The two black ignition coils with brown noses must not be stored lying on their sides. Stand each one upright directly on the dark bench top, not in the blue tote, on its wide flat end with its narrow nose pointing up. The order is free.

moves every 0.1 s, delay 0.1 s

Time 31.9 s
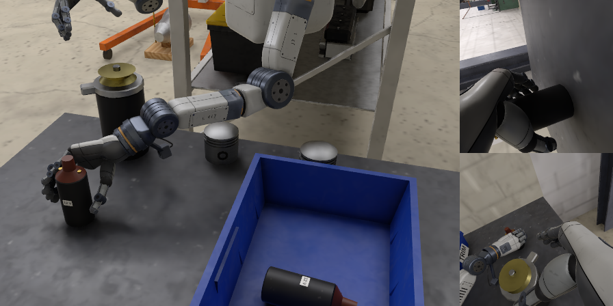C533 R426585509557559442424510436096t515488623i521606624m504606625r487607622l472604602e439598602 L427644431467553422591496460079t515500624i521407625m504407625r488406622l473407608e521615490

L503495507
L506493512e511503502
L507491516
L508489518
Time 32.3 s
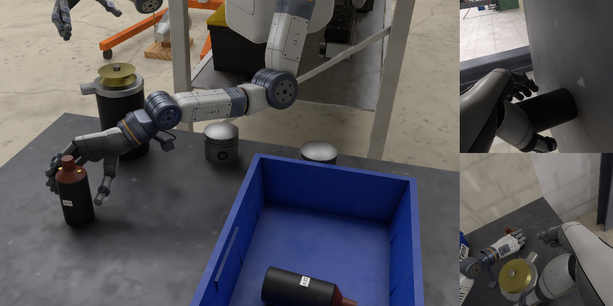C533 R426585509557559442424510436096t515488623i521606624m504606625r487607622l472604602e439598602 L429642435467553422591497460078t515500624i521407625m504407625r488406622l473405607e523616491

L512483520502499501500e515505507
L517476520505498502500t500497500i500503500m500503500r500503500l500502501e519504504
L525471517509497504500t500492501i500504501m500502500e520504505
L533469512513495505500t500497500i500502500m500502500l500501500
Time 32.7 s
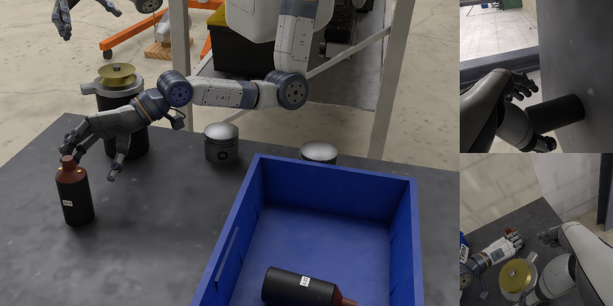C533 R426585509557559442424510436096t515488623i521606624m504606625r487607622l472604602e439598602 L435633443467556424592501461075t515498625i521408625m504408625r488408622l473406608e530619494

L538470506516493507500t500491500i500505500m500503500l500501500
L539472501516492508500t500502500i500500499m500501500
L538477496515491507500t500503500i500499500
L538480492515490507500e516500507
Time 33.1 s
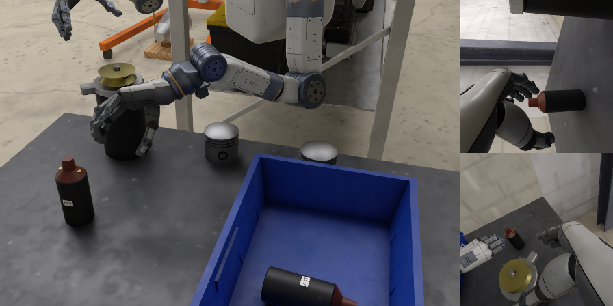C533 R426585509557559442424510436096t515488623i521606624m504606625r487607622l472604602e439598602 L451621446468568434594518473068t515494625i521411625m504410625r488409622l473411609e540620497

L539484488514489508500e515500508
L538488485513488508500e515500507
L537491481512487508500e513500507
L536494478511486508500e510500507
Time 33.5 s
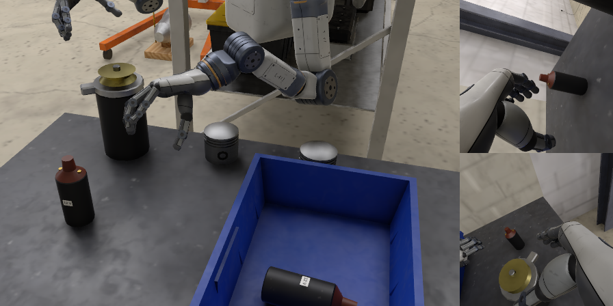C533 R426585509557559442424510436096t515488623i521606624m504606625r487607622l472604602e439598602 L468615441469577444594533494071t515496625i521410626m504410625r488409622l473411609e547620500

L534497477510486507500e507500507
L534498476509485507500e504500505
L534499475509484507500e502501504
L533500475509484506500e500501501
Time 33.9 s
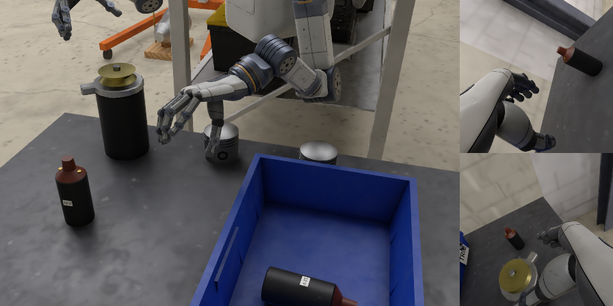C533 R426585509557559442424510436096t515488623i521606624m504606625r487607622l472604602e439598602 L483614431472581449588543519071t515496625i521410626m504410625r488409622l473411609e550620503

L533500475509485506500e499500498
L533500474509485506500e499499496
L532499474510485506500e499498492
L532499474510486506500e499497488
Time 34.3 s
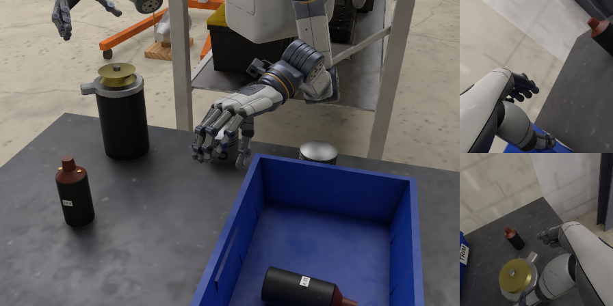C533 R426585509557559442424510436096t515488623i521606624m504606625r487607622l472604602e439598602 L498614421475586455577546545071t515496625i521410626m504410625r488409622l473411609e551620502

L532501473511487506500e499496484
L530503472512488506500
L527504470513489507500
L525505468514489507500
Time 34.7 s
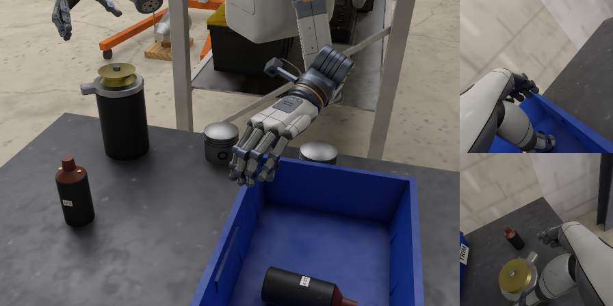C533 R426585509556559442424510436096t515488623i521606624m504606625r487607622l472604602e439598602 L511615409474590465562543566071t515496625i521410626m504410625r488409622l473411609e550618496

L522507466514490507500
L518510466514491508500
L515513464515492508500
L512516462515493508500
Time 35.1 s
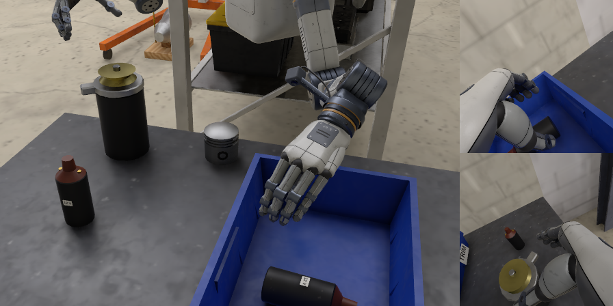C533 R426585509556559442424510436096t515488623i521606624m504606625r487607622l472604602e439598602 L520619395467592482546533582071t515496625i521410626m504410625r488409622l473411609e551612483

L510519465514494508500
L509522469513495507500
L506524478509496505500
L503524488506497503500
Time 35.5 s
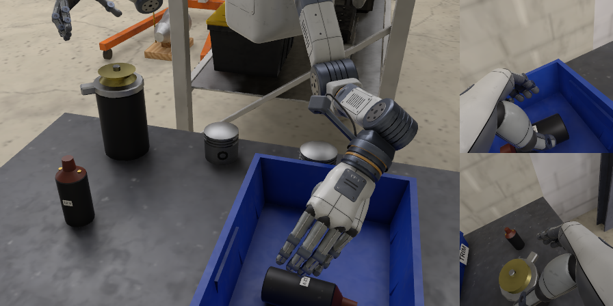C533 R426585509556559442424510436096t515488623i521606624m504606625r487607622l472604602e439598602 L524628381457590498536519591071t515496625i521410626m504410625r488409622l473411609e550602469

L501516495
L500506498
hold
hold
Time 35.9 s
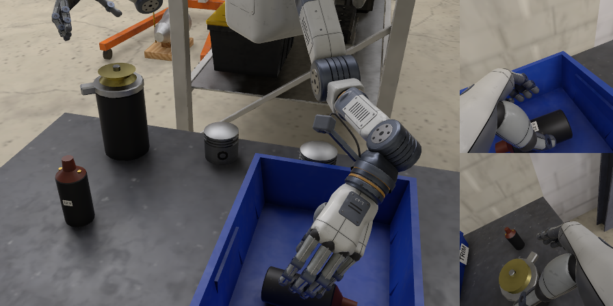C533 R426585509556559442424510436096t515488623i521606624m504606625r487607622l472604602e439598602 L525633379455589501534517593071t515496625i521410626m504410625r488409622l473411609e549598466

L501509500
L502518500
L502524501
L502526501t500497500i500504500m500505500r500505500l499502500
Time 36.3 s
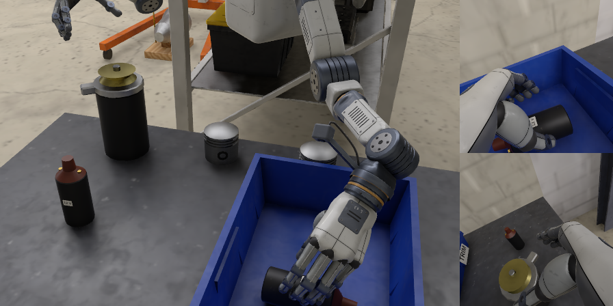C533 R426585509557559442424510436096t515488623i521606624m504606625r487607622l472604602e439598602 L525638379455590500534517592071t515496625i521410626m504410625r488409622l473411609e549599466

L501525501
L500521500i500504500m500505500r500505500
L500518499t500497500i500503500l499498499
L500513499l499494498
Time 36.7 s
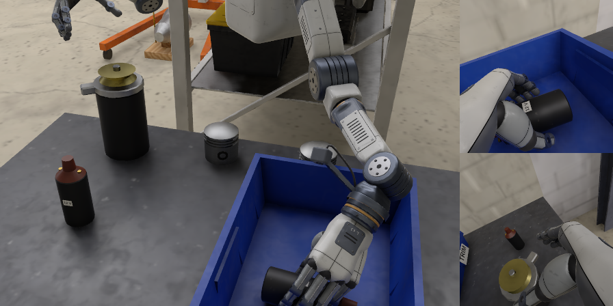C533 R426585509556559442424510436096t515488623i521606624m504606625r487607622l472604602e439598602 L526648379455589500534517592064t515493625i521414626m504415625r488415622l474416611e548598465

Lt500497500l499494498
L500505502t500495500i500504500m500502500
Lt501486499i500508499m500505499
Lt501475496i500514498m500509498r500508500l498498500
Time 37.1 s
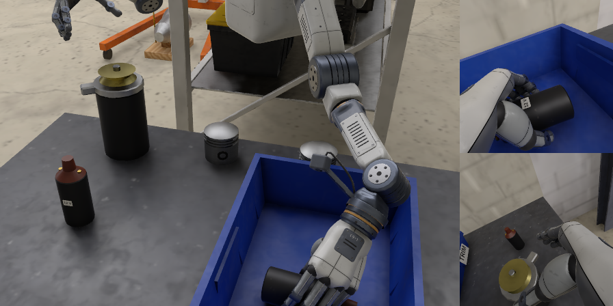C533 R426585509556559442424510436096t515488623i521606624m504606625r487607622l472604602e439598602 L526650379456590500535517592056t515488625i521418626m504417625r488415622l474412609e548596464

Lt503462489i499521496m500514497r500510500l498499500
Lt504459486i499524495m500513498l499502501
Lt504459484i499528493m500514497r500505500l500504501
Lt504459484i500529493m501515497r500506500
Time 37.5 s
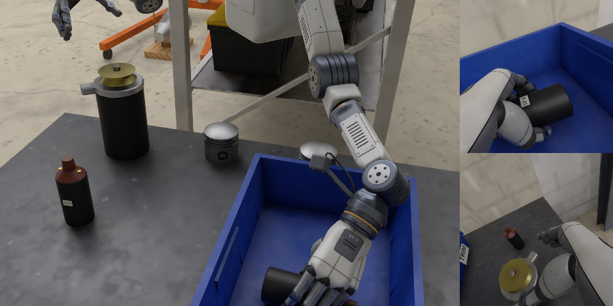C533 R426585509557559442424510436096t515488623i521606624m504606625r487607622l472604602e439598602 L526651379456590500535517592043t515481624i521421625m504424625r488425622l473411609e548597464

Lt504459484
Lr500507498l500503501
hold
hold
L499489500t503458484r500505499l500501500
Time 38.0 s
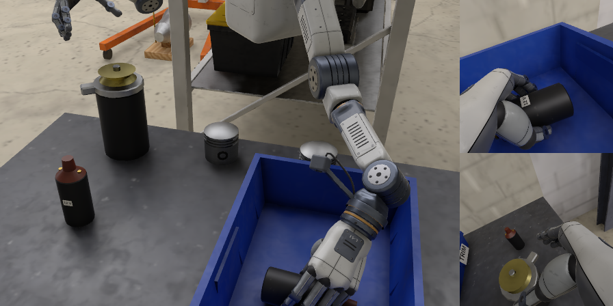C533 R426585509556559442424510436096t515488623i521606624m504606625r487607622l472604602e439598602 L526651379456590500535517592043t516481624i522422625m504425625r488428622l474412610e548597464

L498477500
L494463500497501501500
L490455502493503501500
L488456504488505500500t501457483l501498500
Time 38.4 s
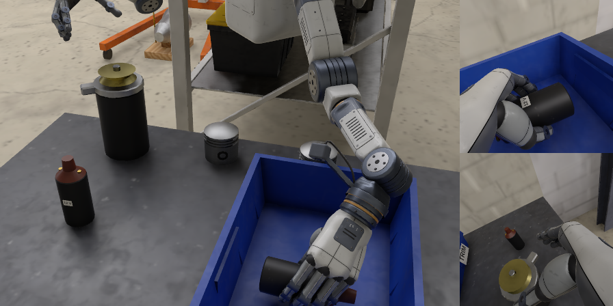C533 R426585509557559442424510436096t515488623i521606624m504606625r487607622l472604602e439598602 L524643380455589500535518592043t518482624i521422625m504426625r487430622l473414610e548600466

L486461504485507500500
L484465505484509501500e492508507
L481466504483510501500t502457483r501505499l499500500e491505504
L477470505484511500500
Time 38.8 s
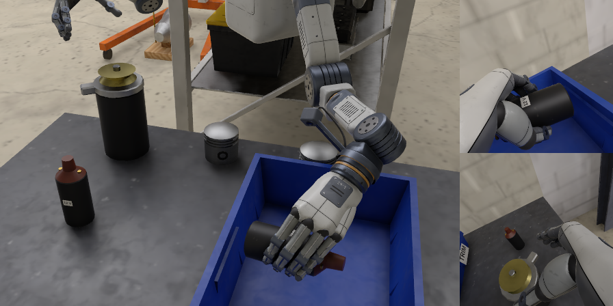C533 R426585509557559442424510436096t515488623i521606624m504606625r487607622l472604602e439598602 L518627381454588487544535583043t516482624i522423625m504426625r487429622l474413610e547604471

L472473507485512499500
L466479508487513497500
L461485509488514496500
L457494509490514493500
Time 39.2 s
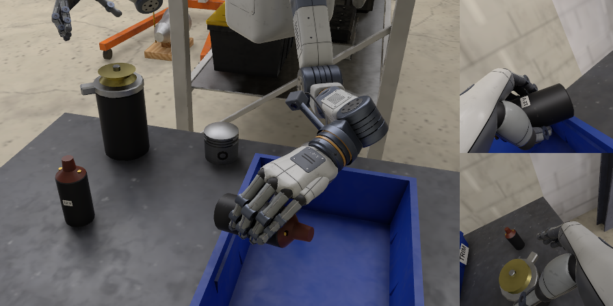C533 R426585509556559442424510436096t515488623i521606624m504606625r487607622l472604602e439598602 L505616383453585476558550564043t515482624i522423625m504426625r488429622l473413610e543605471

L454500509492514490500
L454510509495513488500
L456519509496511486500
L461529508497509484500
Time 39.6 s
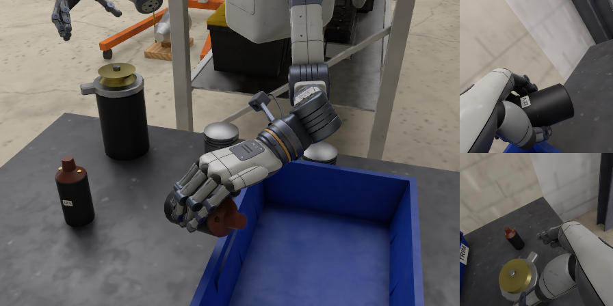C533 R426585509556559442424510436096t515488623i521606624m504606625r487607622l472604602e439598602 L486618387459588476577547544043t516482624i522423625m504426625r488429622l473413610e537603468

L467536507498507484500
L475539506498505485500
L482537505498504488500
L491529502498502492500
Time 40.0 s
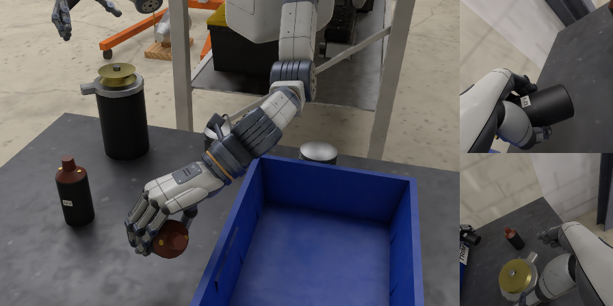C533 R426585509556559442424510436096t515488623i521606624m504606625r487607622l472604602e439598602 L472633390478595477590528533043t516482624i522423625m504426625r488429622l473413610e529600466

L496521501499501496500
L499510501
L500502501
hold
